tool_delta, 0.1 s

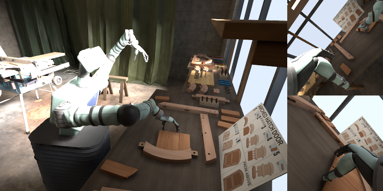R 170 613 813, 19 98 -4, 96 -20 -21, 70, tips 13 -2 105, 18 81 106, 3 81 105. L -22 294 1244, 0 100 0, -93 0 37, 81, tips 13 10 103, 18 -89 104, 3 -90 105. Base. Camera 641, 1 43 90, 100 -1 0

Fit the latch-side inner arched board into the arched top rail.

R498500499500500500501t499500500i500500500m500500500 L500500500500500500500 B500500500
